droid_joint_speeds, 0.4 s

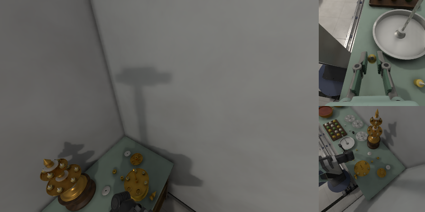R joints -86 71 18 18 48 -88 67, -90 436 82, -75 -14 -64, -18 98 -1, 19. Torso joints 699. Base. Camera 31 216 909, 71 43 -56, 52 -85 0

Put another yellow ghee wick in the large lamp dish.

[0.22, 0.43, -0.010, -0.010, -0.02, -0.43, 0.18, 0.84, 0.000, 0.000, 0.000, 0.000]
